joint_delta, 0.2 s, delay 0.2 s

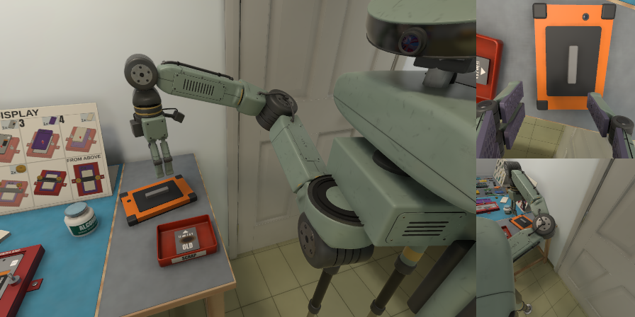R joints 82 112 -69 95 115 -107 -12, 631 -234 148, 0 0 -100, 53 -85 0, 70. Torso joints 527. Base. Camera 428 306 495, -3 -85 -52, -100 2 1

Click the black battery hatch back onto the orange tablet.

R502506508499509491503500
